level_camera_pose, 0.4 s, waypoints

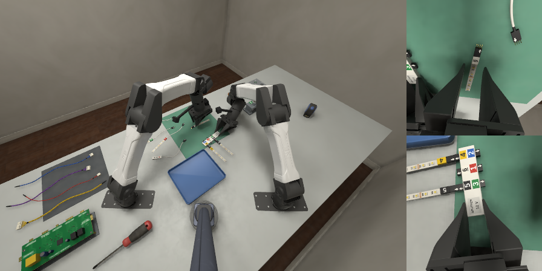R 75 619 471, -47 76 -45, -69 0 72, 25. L -43 603 525, 15 99 9, -52 0 86, 28. Camera 634, 0 81 59, 100 0 0
R519655368453576455431500572025 L489651381515599509448500586028

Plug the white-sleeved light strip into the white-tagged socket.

R519655368453576455431500572015 L489654381514599508448500585024
